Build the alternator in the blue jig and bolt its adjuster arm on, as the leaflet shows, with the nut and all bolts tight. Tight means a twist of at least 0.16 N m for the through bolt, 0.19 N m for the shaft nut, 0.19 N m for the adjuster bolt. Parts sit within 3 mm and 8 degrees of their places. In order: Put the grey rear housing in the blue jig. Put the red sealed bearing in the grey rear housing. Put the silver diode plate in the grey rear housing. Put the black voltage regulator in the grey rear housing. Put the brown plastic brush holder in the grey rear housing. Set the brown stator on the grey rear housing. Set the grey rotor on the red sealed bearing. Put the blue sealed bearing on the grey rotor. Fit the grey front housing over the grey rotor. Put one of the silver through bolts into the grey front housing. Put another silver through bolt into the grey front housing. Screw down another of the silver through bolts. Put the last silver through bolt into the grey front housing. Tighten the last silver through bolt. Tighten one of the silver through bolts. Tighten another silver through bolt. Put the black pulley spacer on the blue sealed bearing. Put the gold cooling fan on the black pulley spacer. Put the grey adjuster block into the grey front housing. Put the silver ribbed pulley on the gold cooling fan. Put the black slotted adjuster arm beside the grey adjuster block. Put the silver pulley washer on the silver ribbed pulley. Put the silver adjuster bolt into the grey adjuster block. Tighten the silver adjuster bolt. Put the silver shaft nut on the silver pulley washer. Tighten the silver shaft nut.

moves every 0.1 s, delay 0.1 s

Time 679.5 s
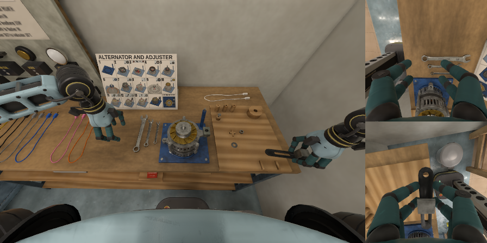C553 R606608290500600501485501401021t518481630i519519631m481519630r481481630e625555215 L436603313500600501501499600055t519535632i519464631m481465631r481535631e379544263 E500554

R483467508499489500500
R474480513499484500500
R467490517500480500500
R463496519500478500500
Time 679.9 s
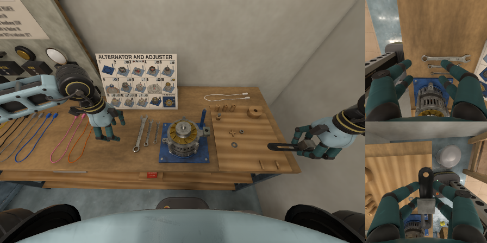C553 R601597293500600500497500400021t518481630i519519631m481519630r481481630e627554221 L436603313500600501501499600055t519535632i519464631m481465631r481535631e379543263 E500554

R461498520500477501500
R460499520500476501500
R459499520500475501500
R459499521500475501500
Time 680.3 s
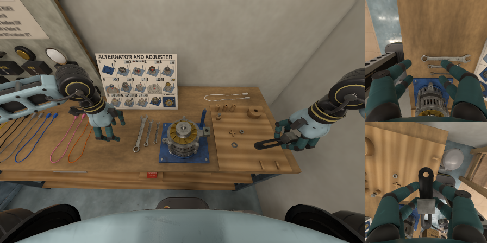C553 R588597300500600499523499403021t518481630i519519631m481519630r481481630e628550234 L436603313500600501501499600055t519535632i519464631m481465631r481535631e379543263 E500554

R460499521501476501500
R460499521501476501500
R460499520501476500500
R460499520500476500500
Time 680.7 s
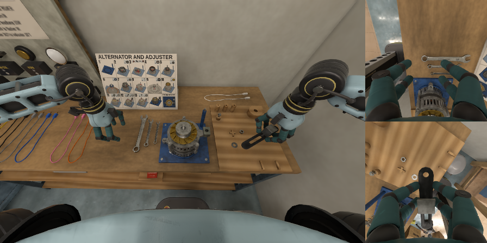C553 R575597307501600499549499413021t518481630i519519631m481519630r481481630e627547249 L436603313500600501501499600055t519535632i519464631m481465631r481535631e379543263 E500554

R459499520500475501500e482489545
R459499521500475501500
R460498521501476501500
R460498521501476501500
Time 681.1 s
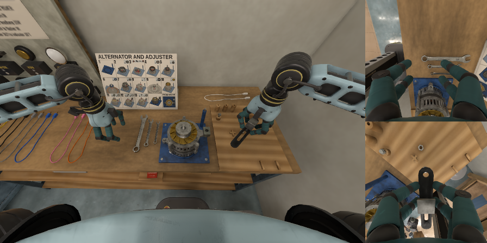C553 R562597314501600499572498430021t518481630i519519631m481519630r481481630e621544264 L436603313500600501501499600055t519535632i519464631m481465631r481535631e379543262 E500554

R461499520501476501500
R460499520501475500500
R460499521501475500500
R460499521501476501500
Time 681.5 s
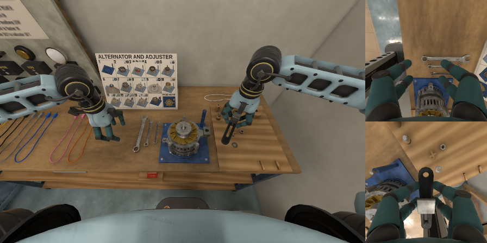C553 R549597321501600499588499453021t518481630i519519631m481519630r481481630e613542277 L436603313500600501501499600055t519535632i519464631m481465631r481535631e379543262 E500554

R460499521501476501500
R461499520501476501500
R463499519501477501500
R466501518501479501500
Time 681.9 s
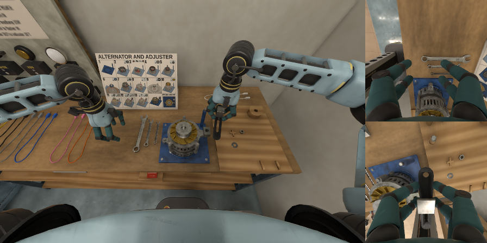C554 R536597329501600500598499479021t518481630i519519631m481519630r481481630e602542288 L437603313500600501501499600055t519535632i519464631m481465631r481535631e379543262 E500554

R473507514501483500500
R482513510501488500500
R490516505501493500500
R496515502
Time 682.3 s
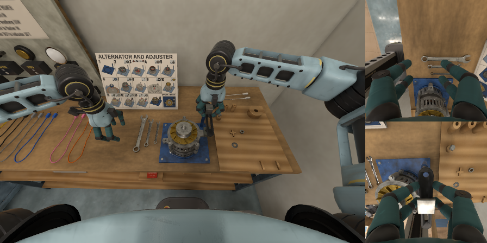C554 R527600333501600500600499497021t518481630i519519631m481519630r481481630e593542294 L437603313500600501501499600055t519535632i519464631m481465631r481535631e379543262 E500554

R500509500
hold
R501501499
hold
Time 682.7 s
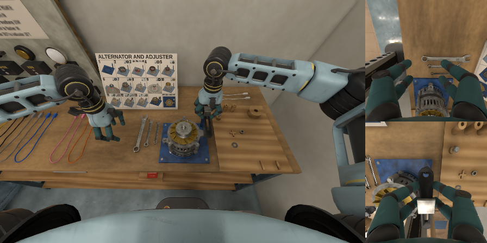C554 R526603334501600501600499499021t518481630i519519631m481519630r481481630e592544295 L437603313500600501501499600055t519535632i519464631m481465631r481535631e379543262 E500554

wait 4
R502499498
hold
hold
hold
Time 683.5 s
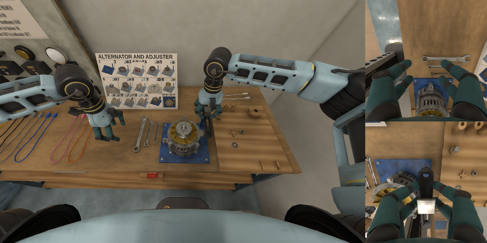C554 R527603334501600501600499499021t518481630i519519631m481519630r481481630e592544295 L437603313500600501501499600055t519535632i519464631m481465631r481535631e379543262 E500554

hold
R501500499
R501501499499500501500
R501504499e498499501
R501505499
R501505499
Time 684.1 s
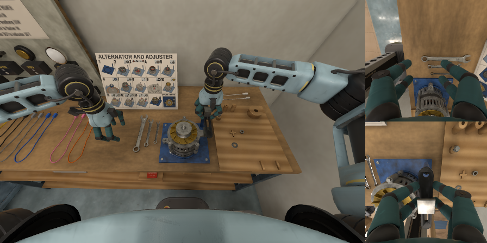C554 R527604334500600500600500499021t518481630i519519631m481519630r481481630e593545295 L437603313500600501501499600055t519535632i519464631m481465631r481535631e379543262 E500554

R501505499t500511496
R501506499
R501507499
R501508499
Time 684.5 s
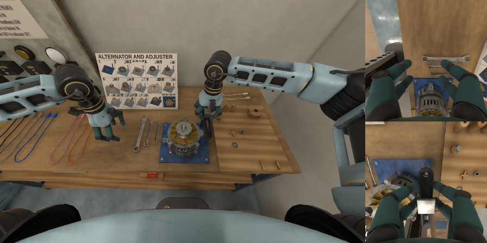C554 R527606334500600500600500499021t518481630i519519631m481519630r481481630e593545295 L437603313500600501501499600055t519535632i519464631m481465631r481535631e379543262 E500554

R501508499
R500506499t500512496i500478490m500479491r500521491
R500503499
hold
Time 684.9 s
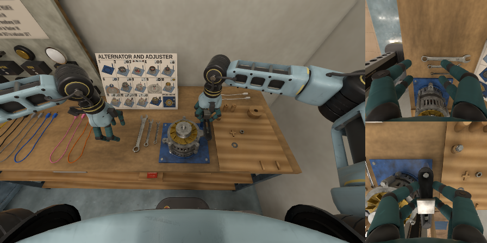C554 R527609334500600500600500499021t518481630i519519630m481519630r481481630e592546295 L437603313500600501501499600055t519535632i519464631m481465631r481535631e379543262 E500554

R501500498
hold
hold
R500499499500501500500
hold
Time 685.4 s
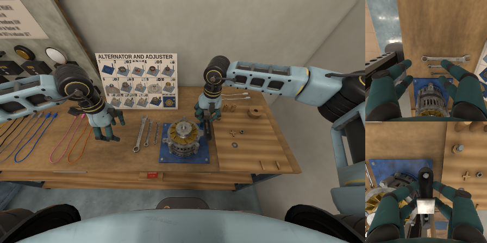C554 R527609334500600500600500499021t518481630i519518630m481519630r481481630e593546295 L437603313500600501501499600055t519535632i519464631m481465631r481535631e379543262 E500554

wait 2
Rt500509497i500483493m500484493r500516494
Rt500503499i500494498m500494498r500506498
Rt500499500i500501500m500501500r500499500
Rt500497500i500503500m500503500r500497500
Rt500495500i500505500m500505500r500495500
Rt500490500i500510500m500510500r500490500
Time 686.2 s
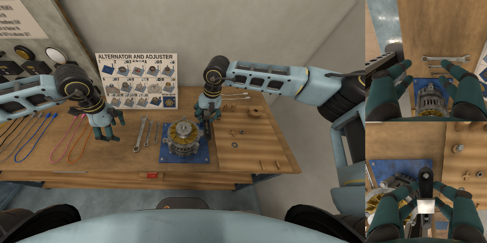C554 R527609334500600500600500498025t518479630i519521631m481521631r481479631e592546295 L437603313500600501501499600055t519535632i519464631m481465631r481535631e379543262 E500554

Rt500492500r500492500
Ri500506500m500506500
Rt500498500
hold
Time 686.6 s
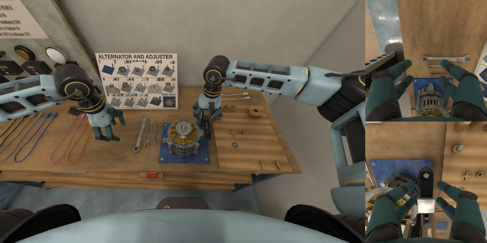C553 R527609334500600500600500498043t518470630i519529631m481529631r481471631e592546295 L437603313500600501501499600055t519535632i519464631m481465631r481535631e379543262 E500554

hold
Rt500500501
hold
R501495498
R501489498
R501477499
R501467499
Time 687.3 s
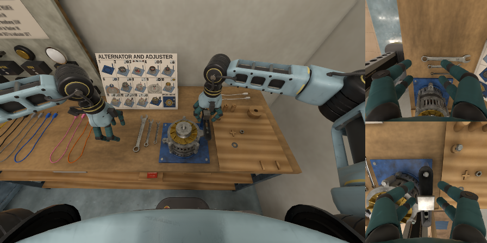C554 R527607334500600500600500498044t518470631i519530631m481530631r481470631e592546295 L437603313500600501501499600055t519535632i519464631m481465631r481535631e379543262 E500554

R503463499
R506466499
R513475499
R519484499
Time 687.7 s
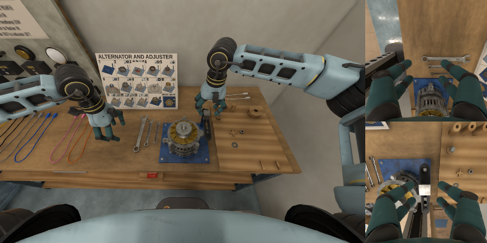C553 R528596334500600500600500498044t518470631i519530631m481530631r481470631e593542294 L437603313500600501501499600055t519535632i519464631m481465631r481535631e379543262 E500554

R520491499
R517496499
hold
R505499499
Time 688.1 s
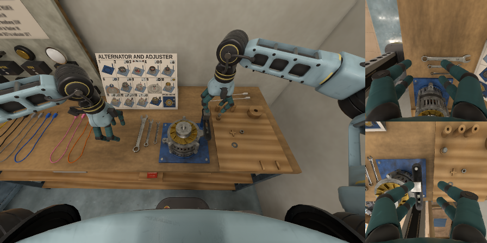C553 R534593334500600500600500498044t518470631i519530631m481530631r481470631e597540292 L437603313500600501501499600055t519535632i519464631m481465631r481535631e379543262 E500554

hold
hold
Rr500499501
Rt500495501i500506502m500506502r500494502
Rt500483502i500517503m500517503r500483503
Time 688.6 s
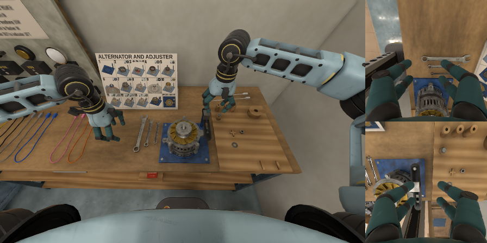C553 R534593334500600500600500498044t518470631i519530631m481530631r481470631e598540291 L437603313500600501501499600055t519535632i519464631m481465631r481535631e379543262 E500554

Rt500472502i500529502m500529502r500472502
Rt500471499i500531499m500531499r500469499
Rt500479497
hold
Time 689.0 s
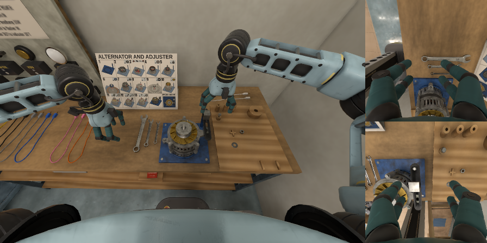C553 R534593334500600500600500498101t518441633i519558633m481558633r481442633e598540291 L437603313500600501501499600055t519535632i519464631m481465631r481535631e379543262 E500554

hold
Rr500498499
R501499498500501500500t501506500i500495499m500495499r500505499
R502498497500503500500t501513500i500489499m500489499r500511499
R505497495499506500500r500511499
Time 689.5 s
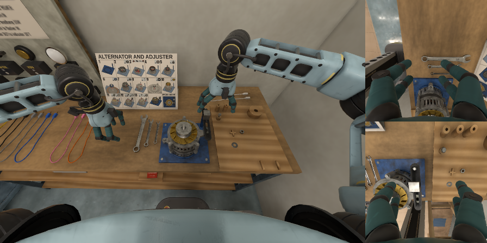C553 R534593334500600500600500498112t518435631i519564632m481565631r481435631e598540291 L437603313500600501501499600055t519535632i519464631m481465631r481535631e379543262 E500554

R513497490499516500500t500512500i500489500m500489500r500511500
R523498483498528501500t500512498i500488500m500488500r500512500
R534499475498541501500t500512493i500488496m500488496r500513496
R543499468497552501500t500514487i500488492m500488492r500512492e538500465
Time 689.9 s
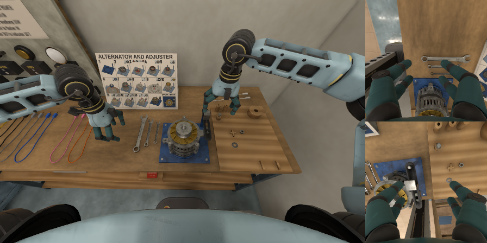C554 R538592331500600499598500482084t519451631i519551631m481551631r481449631e601540289 L437603313500600500501500600055t519535632i519464631m481465631r481535631e379543262 E500554

R547499465497558502500t500516483i500485485m500485485r500515485
R547501464496559502500t500513486i500485484m500484484r500515484
R541505468497552502500t500509491i500487486m500487486r500513486
R533512474497542502500t500503497i500492491m500492491r500508491
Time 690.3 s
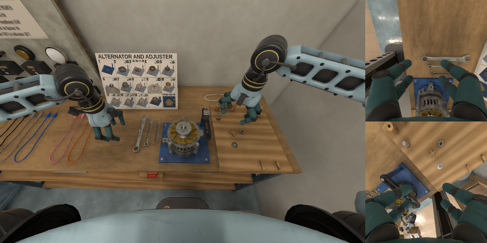C553 R552592321496600498571501429047t519470614i519534619m481534619r481466619e614541276 L436603313500600501501499600055t519535632i519464631m481465631r481535631e379543262 E500554

R522524482498528501500t500501498i500497496m500497496r500503496
R512534490t500501500i500499500m500500499r500501500
R505543495499506500500t500504498i500496499m500496499r500504499
R501547498t500501500i500499499m500499499r500501499
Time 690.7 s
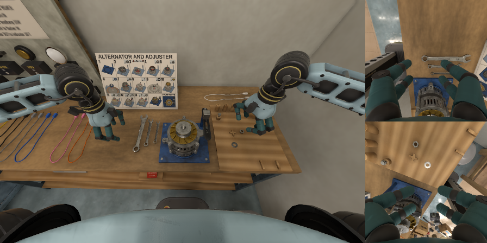C553 R560599315493600498539500408036t519474610i519527611m481527611r481474611e621545265 L436603313500600501501499600055t519535632i519464631m481465631r481535631e379543263 E500554

R500550498500501500500t500499500r500500499e499511503
R500550498e498510505
R501550498m500501500
R500550498
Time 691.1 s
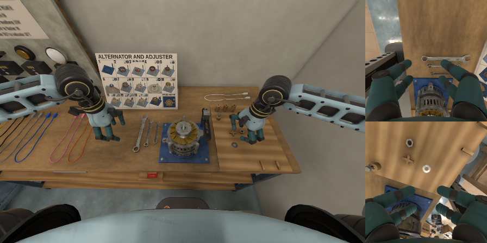C553 R561615314493600497537499407035t519474610i519525610m481525610r481475610e621549266 L437603313500600501501499600055t519535632i519464631m481465631r481535631e379543262 E500554

R500548499
R500544499
R500534499
R500524498
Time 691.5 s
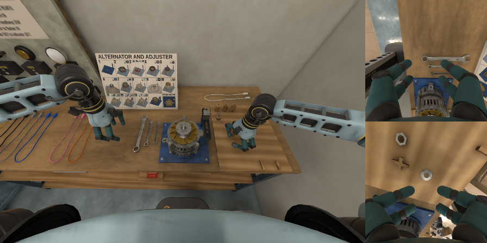C553 R561631314493600496537499407035t519474610i519526610m481526610r481474610e620553268 L436603313500600501501499600055t519535632i519464631m481465631r481535631e379543262 E500554

R500513498
hold
hold
hold
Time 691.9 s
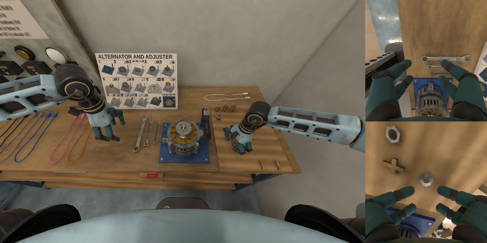C553 R561637314493600497537500407035t519474610i519526610m481526610r481474610e619555269 L436603313500600501501499600055t519535632i519464631m481465631r481535631e379543262 E500554

hold
hold
hold
R500499500
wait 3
R500503499
R500506499
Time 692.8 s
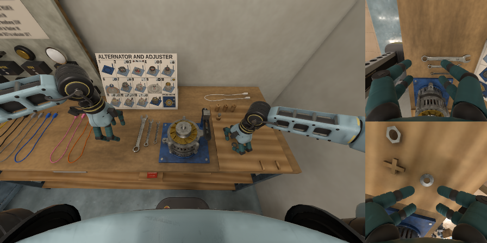C553 R561637314493600497537500407035t519474610i519526610m481526610r481474610e619555269 L437603313500600501501499600055t519535632i519464631m481465631r481535631e379543262 E500554

R500510499
R500512498500500499500
R500512498
R500511498
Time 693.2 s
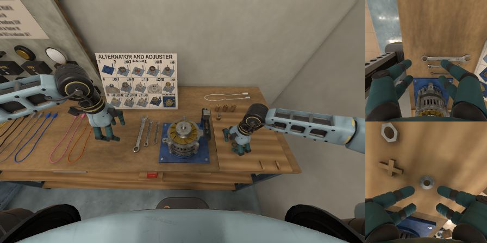C553 R561641314494600497537500407035t519474610i519526610m481526610r481474610e618556270 L436603313500600501501499600055t519535632i519464631m481465631r481535631e379543262 E500554

R500510499
R500510499
R500508499
R500506499
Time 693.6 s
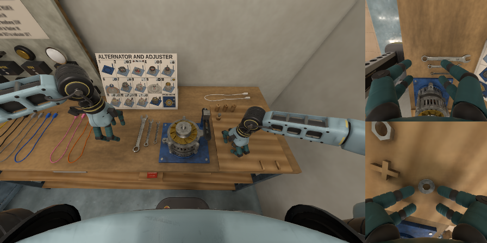C553 R561644314494600497537499407035t519474610i519526610m481526610r481474610e618558271 L437603313500600501501499600055t519535632i519464631m481465631r481535631e379543262 E500554

hold
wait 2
R501500499
R502499499
hold
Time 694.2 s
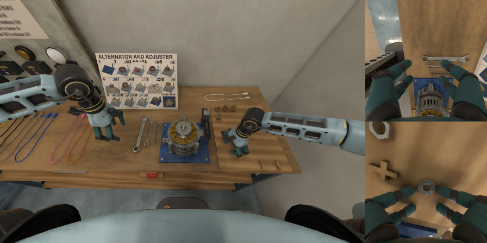C553 R561645314494600497537500407035t519474610i519526610m481526610r481474610e618558271 L437603313500600501501499600055t519535632i519464631m481465631r481535631e379543263 E500554

R501500499
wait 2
Rt500504499i500496499m500496499r500503499
hold
Rr500503499
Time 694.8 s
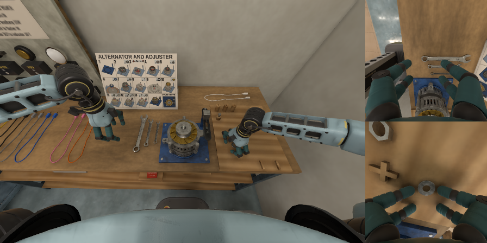C553 R561645314494600497537500407034t519475610i519525610m481525610r481474610e618558271 L437603313500600501501499600055t519535632i519464631m481465631r481535631e379543262 E500554

Rt500505499i500494499m500494499r500503499
Rt500505500i500495500r500506500
Rt500505500i500495500m500495500r500505500
Rt500505500i500495500m500495500r500505500
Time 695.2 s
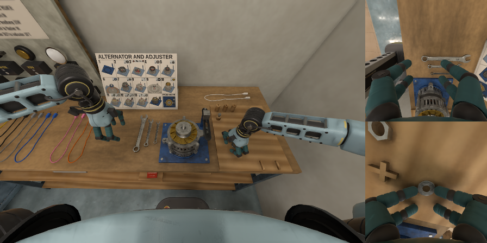C553 R561645314494600497537500407023t519481609i519520609m481520609r481478609e618558271 L436603313500600501501499600055t519535632i519464631m481465631r481535631e379543262 E500554

Rt500505500i500495500m500495500r500505500
Rt500503500i500495500m500495500r500505500
Rt500500499i500500499m500495500r500505500
Rt500500499m500495500r500505500
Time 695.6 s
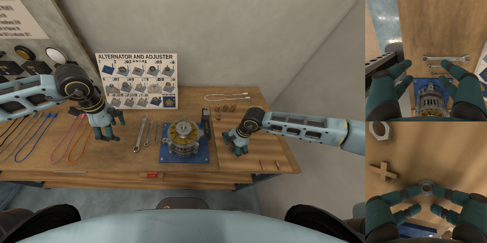C553 R561645314494600497537500407017t519484610i519517610m481514609r481484609e618558271 L437603313500600501501499600055t519535632i519464631m481465631r481535631e379543262 E500554

Ri500500499m500495500r500505500
Rm500495500r500505500
Rm500495500r500505500
Rm500495500r500505500
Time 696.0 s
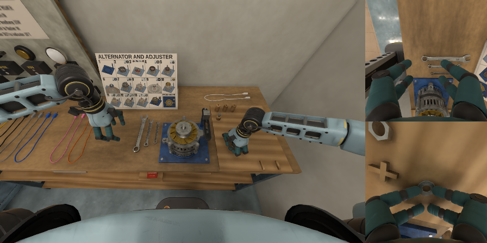C553 R561645314494600497537500407018t519484609i519517609m481509609r481490609e618558271 L437603313500600501501499600055t519535632i519464631m481465631r481535631e379543262 E500554

Ri500499499m500500499r500501499
Rt500503498i500496498m500498497r500502497
Rt500504497i500494496m500496495r500504495
hold
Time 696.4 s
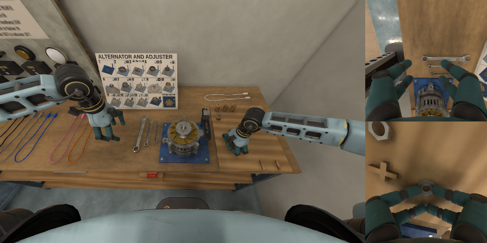C553 R561645314494600497537500407017t519484609i519517609m481506608r481493609e618558271 L437603313500600501501499600055t519535632i519464631m481465631r481535631e379543262 E500554

Rt500504498m500496498
Ri500493496
hold
hold
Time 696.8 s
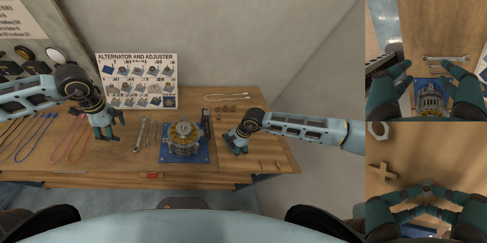C553 R561645314494600497537500407017t519484609i519517609m481505607r481493607e618558271 L437603313500600501501499600055t519535632i519464631m481465631r481535631e379543262 E500554

R500499499
R500497499
R500494499
R500492499
R500490499
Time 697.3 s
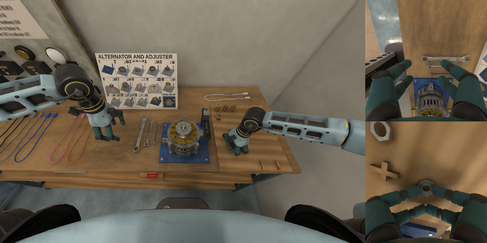C553 R561644314494600497537500407017t519484609i519517609m481505608r481493607e618558271 L436603313500600501501499600055t519535632i519464631m481465631r481535631e379543262 E500554

R500488499
R501485499
R501484499
R500488499e501492500
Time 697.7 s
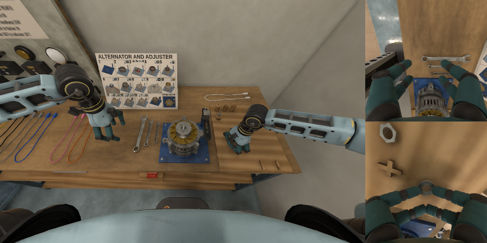C553 R561640314494600497537500407017t519484609i519517609m481505608r481493607e618557270 L436603313500600501501499600055t519535632i519464631m481465631r481535631e379543262 E500554

R500493499e500495501
hold
hold
hold
R500493499
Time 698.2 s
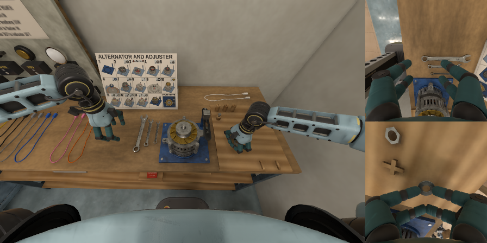C553 R561638314494600497537500407017t519484609i519517609m481505608r481493607e619555269 L437603313500600501501499600055t519535632i519464631m481465631r481535631e379543262 E500554

R500485499
R500470499
R500456500
R500443499t500502499i500497499m500496498r500505498
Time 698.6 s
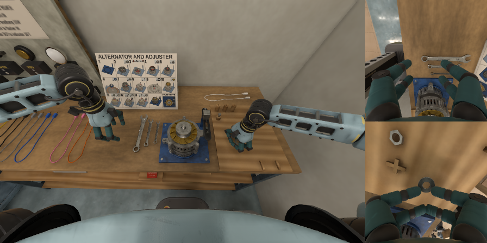C553 R561633314494600497537500407011t519486608i519513607m481505608r481493607e620554268 L436603313500600501501499600055t519535632i519464631m481465631r481535631e379543262 E500554

R499435499t500502500i500498500
R499431499t500503502i500498503m500499501r500503501
R499431499m500499501e501480497
R496437499t500503502i500498503e498480502
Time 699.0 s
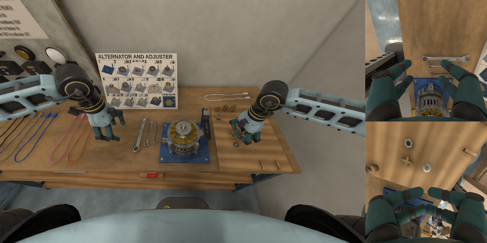C553 R561614314494600498537500407005t519489607i519510606m481506608r481493609e621549265 L436603313500600501501499600055t519535632i519464631m481465631r481535631e379543262 E500554

R489446499t500504501i500497502
R476461499t500505500i500496501
R462476500t500501500i500499500r500502499
R448488501500500501500t500502498i500497498m500495497r500505497
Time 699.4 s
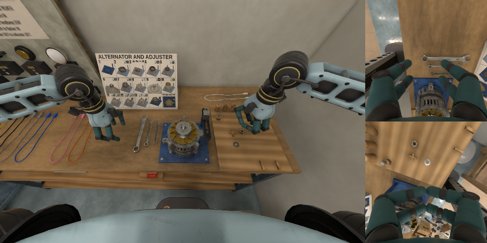C553 R558595314494600498537500407000t519493609i519507609m481506610r481494610e620543267 L436603313500600501501499600055t519535632i519464631m481465631r481535631e379543263 E500554

R439495501t500503497i500495496m500492495r500508495
R434498501i500494496e461490544
R432499500e456490543
R432500500e450490541
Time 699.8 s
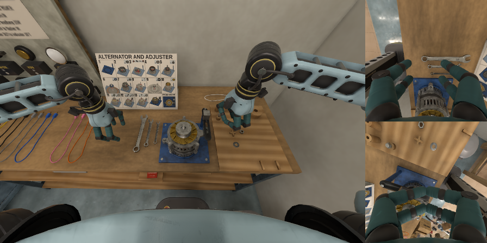C553 R540592315494600498537500407000t519494608i519506608m481505610r481494610e610540280 L437603313500600501501500600055t519535632i519464631m481465631r481535631e379543262 E500554

R432500500
R432500501
R434501501501500502500i500496497
R441504500
